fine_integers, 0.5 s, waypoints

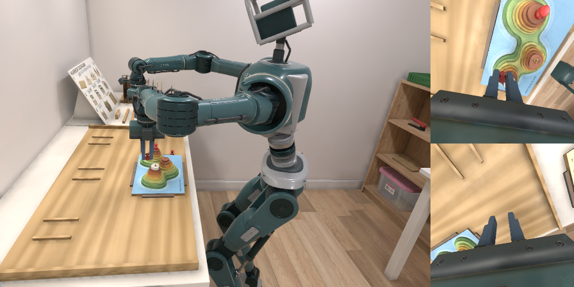R 581 -35 133, 0 0 -100, 3 -100 0, 24. L 399 257 107, 1 0 -100, -89 -46 -1, 14. Base. Camera 10 1054 574, 18 -89 -42, -97 -24 9
58105,-3529,13317,31389,460,38,2407,39933,25746,10716,-26757,16368,-130,1396,0,0,0

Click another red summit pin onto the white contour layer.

58127,-3547,13296,31446,480,-10,2407,36287,27197,10798,-26725,16501,57,0,-14,28,5
